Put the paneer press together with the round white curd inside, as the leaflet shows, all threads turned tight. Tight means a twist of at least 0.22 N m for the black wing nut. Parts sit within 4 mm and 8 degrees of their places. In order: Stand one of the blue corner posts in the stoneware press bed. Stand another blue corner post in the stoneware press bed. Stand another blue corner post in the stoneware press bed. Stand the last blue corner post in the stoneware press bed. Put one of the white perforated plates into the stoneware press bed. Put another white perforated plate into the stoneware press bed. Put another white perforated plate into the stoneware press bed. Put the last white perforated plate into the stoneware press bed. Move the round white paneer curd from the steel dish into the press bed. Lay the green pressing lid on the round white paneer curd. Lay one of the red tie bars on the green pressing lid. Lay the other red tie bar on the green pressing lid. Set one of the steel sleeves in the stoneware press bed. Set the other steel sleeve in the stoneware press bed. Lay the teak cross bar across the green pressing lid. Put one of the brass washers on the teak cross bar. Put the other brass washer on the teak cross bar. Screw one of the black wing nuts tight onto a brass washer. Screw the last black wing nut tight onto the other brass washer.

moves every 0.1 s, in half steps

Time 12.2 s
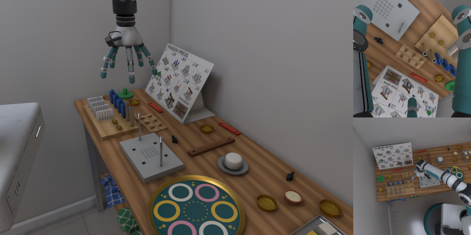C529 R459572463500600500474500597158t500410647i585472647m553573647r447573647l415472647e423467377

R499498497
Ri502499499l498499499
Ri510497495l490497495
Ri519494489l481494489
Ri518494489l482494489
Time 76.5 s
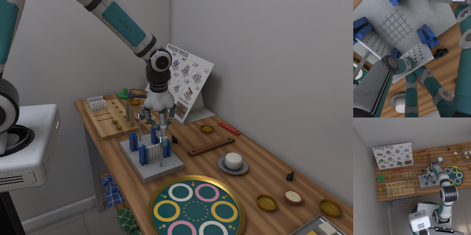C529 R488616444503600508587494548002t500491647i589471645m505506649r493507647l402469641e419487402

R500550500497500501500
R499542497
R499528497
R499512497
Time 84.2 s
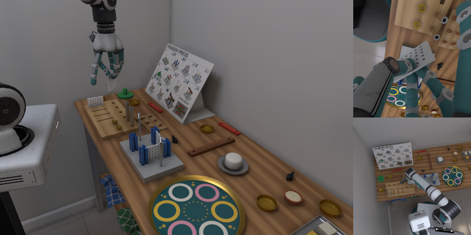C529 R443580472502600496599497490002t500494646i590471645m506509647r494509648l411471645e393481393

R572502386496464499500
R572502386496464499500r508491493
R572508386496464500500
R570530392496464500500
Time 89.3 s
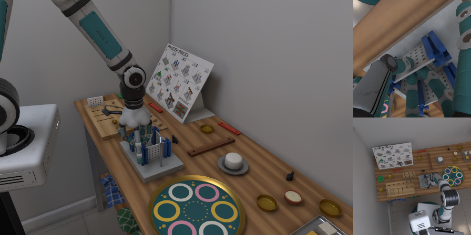C529 R468627432502600503587496549009t500491646i591471645m508511647r492511647l411471645e411485399

R499490497t500489501i513496492m505506500r496506500l487496492
R499478497t500488501i513496492m505507500r495507500l485495491
R498464499500498500500i513496491r497505499l487496491
R491434512500484500500t500496500i511496491m502503500l489496491
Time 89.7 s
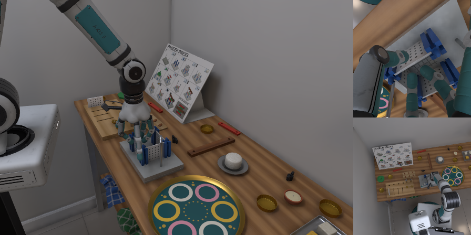C529 R468621433502600503586497551028t500478647i606466636m513518647r487518647l395466636e408484397

R478410530500470500500i508497493m501501500r499501500l492497493
R460420560500462500500i505498495l494498495
R444448584500460500500i503499497
R437476598500460500500
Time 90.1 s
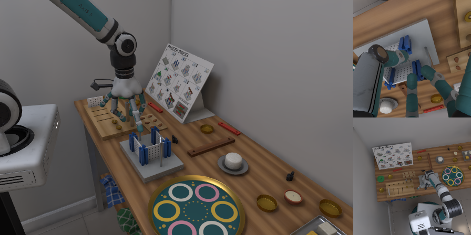C529 R459606447502600504568496573030t500477646i612464630m513518647r487519647l387463629e397481392

R434492603500458500500
R434498603499458502500
R434500603499458502500
R433500603500458500500
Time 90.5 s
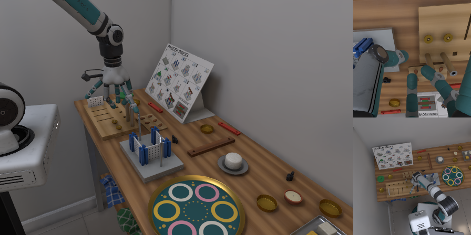C529 R444605470501600502542497591030t500477646i612464629m513518647r486519647l387463629e398482399

R432500604502458501500
R432500604502460501500
R434502605500460500500
R434502605499458502500
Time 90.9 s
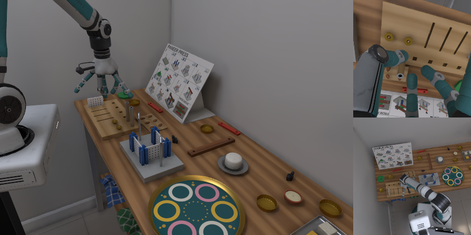C529 R429605493501600502512498599030t500477646i612464629m513518647r486519647l387463629e399485410

R433500603499458502500
R433500603502458501500
R434502603502458501500
R435512601499460502500
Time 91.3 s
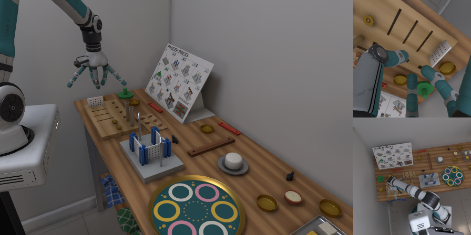C529 R415606515500600501481499598030t500477646i612464629m513518647r486519647l387463629e398490426

R437526596499460502500
R448554580500460500500
R462574560500462500500
R480570531500472500500
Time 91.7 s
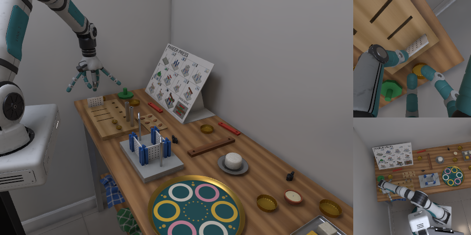C529 R404619531500600499454501589030t500477646i612464629m513518647r486519647l387463629e395501443

R492550510502484501500
R501526498502492501500
R501508496
hold
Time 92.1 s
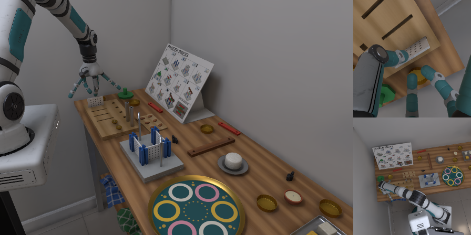C529 R404624532500600500449500586030t500477646i612464629m513518647r486519647l387463629e395505447

hold
R501510498t500502500m499498500r501498500
R501524498t500505500m497495500r503496500
R501528498r503496500
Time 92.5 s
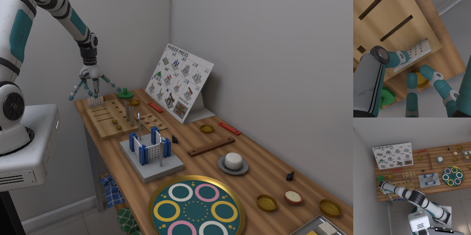C529 R404627532500600500449500586024t500480647i612464629m512516647r488516647l387463629e395506448

R499520497t500505500m497495500r504495500
R499516497t500505500m496495499r504495499
R499514497t500505500m496495499r504495499
R501508498t500505500m496495500r503495500
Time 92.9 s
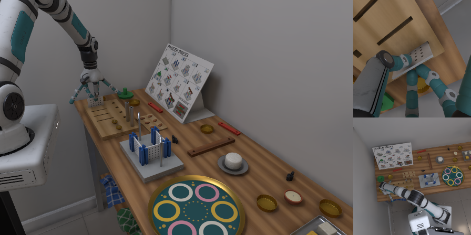C529 R404631532500600500449500586011t500486647i612464629m508510647r492511646l387463629e396508450

R501504498t500505500m497496500r503496500
R501502498t500505500m497496500r503496500
Rt500505500m496494502r504495500
R499500497t500500499m496496502r505494502
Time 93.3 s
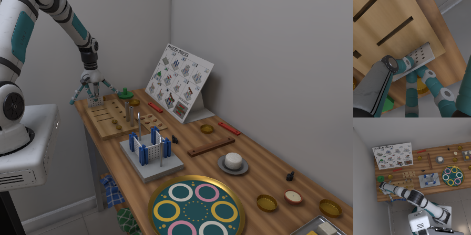C529 R404632532500600500449500586004t500491647i612464629m507508651r493508649l387463629e396508450

Rt500503498m497497496r504495499
Rt500507496i497501503m494494492r505494493l502501501
Rt500512494i495502505m493492490r507492490l505502504
R501494498i494502505m492491492r508492491l506502505
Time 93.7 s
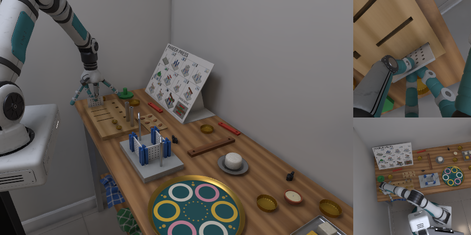C529 R404632532500600500449500586002t500492646i610465632m506508648r494508648l391465632e396508450

R501480498i494502505l506502505
R499458497i494502505l506502505
R499426497i494502505m492489492r507490492l506502505
R499398497501500498500i494502504l506502504
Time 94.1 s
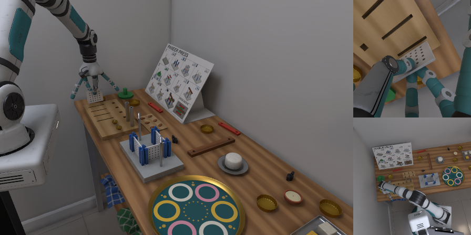C529 R404620532500600500449500586002t500493646i603467638m506508648r494508648l397467638e395504447

R501378498i494502504l506502504
R502372494501500498500i494502504r507491493l507502504
R514376480501500498500i494502504l507502504
R528390460501500498500l507502504
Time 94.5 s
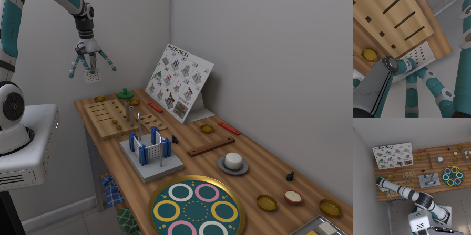C529 R406594529501600501449500586002t500493646i596469642m506508647r493508647l405469642e394496435

R552420432501500498500
R569450411501500498500i499500500r507491494l504501502
R578476399
R578492397499500497500
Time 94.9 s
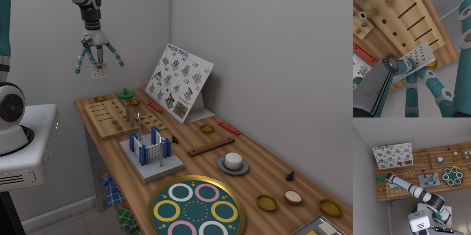C529 R419585513502600502449499586002t500493646i593470643m506508647r493508648l409470645e396487418

R579500395499500497500t500509494i498501501m492489492l502501501
R579500395501500498500
R579498395501500498500i497501502m491489492r507492494
R579498395500500496500
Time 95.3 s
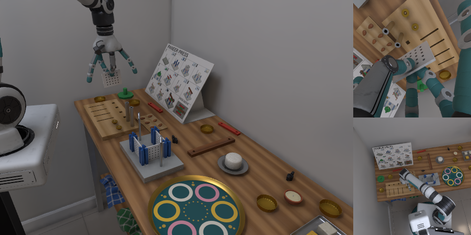C529 R439585488503600503449499586002t500493645i592471644m506508647r493508648l411471645e396483403

R579498395
R579498395
R578500397499500497500i501500499
R578504397500500496500
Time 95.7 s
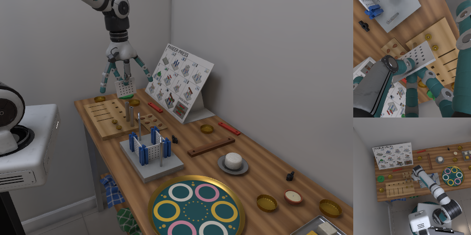C529 R456585466505600503449500586002t500493645i591471645m505508647r493508648l411471645e394481393

R578518399
R571538405i498500500m491489491
R556570427499500497500
R538594452501500496500
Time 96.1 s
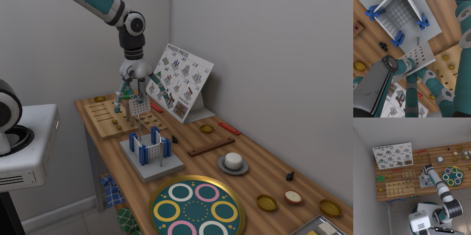C529 R469593450506600504449500586002t500493645i589471645m505508647r493508648l411471645e396481392

R518586477
R505560491
R499530497t499509495r506493495
hold
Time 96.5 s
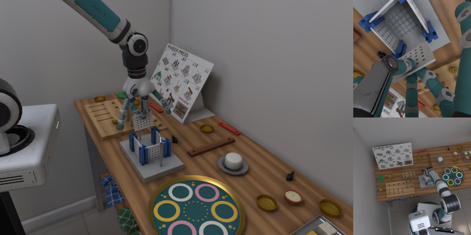C529 R472607447507600504449500586002t500493646i589471645m505508647r493508648l411471645e402482396

R498498499
hold
hold
hold
R501504496503498503500
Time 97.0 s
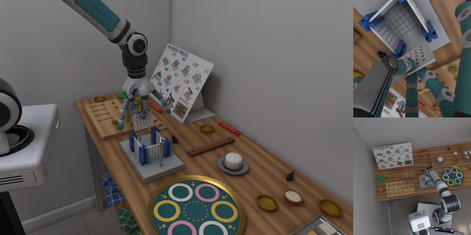C529 R472607447507600504449500586002t500493646i589471645m505508647r493508648l411471645e402482396

R504510495505498504500
R504512495503498503500t499509494m490488491r506494495
R500508496
R499506497
